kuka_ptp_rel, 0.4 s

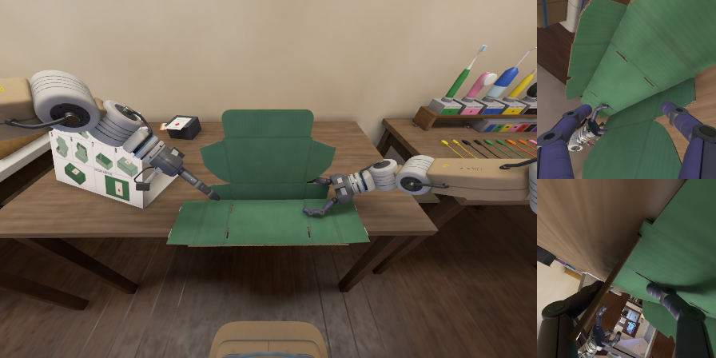R joints 93 37 -126 79 0 38 -48, 488 -117 29, 7 85 -53, -89 -19 -42, 53, tips 0 -35 147, 0 34 147. L joints 114 42 -112 96 -47 36 21, 437 162 127, -3 -60 -80, 71 55 -44, 91, tips 0 53 146, 0 -54 147. Torso joints 392. Base. Head 0 44. Camera 115 0 484, 72 0 -70, 0 -100 0

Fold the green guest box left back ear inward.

R: GRIP(54.8)
R: SET_index({index_x 0.0, index_y 1.1, index_z -0.5})
L: PTP_REL {A1 -13.17, A2 2.17, A3 -2.32, A4 -19.81, A5 14.04, A6 16.76, A7 -24.54}
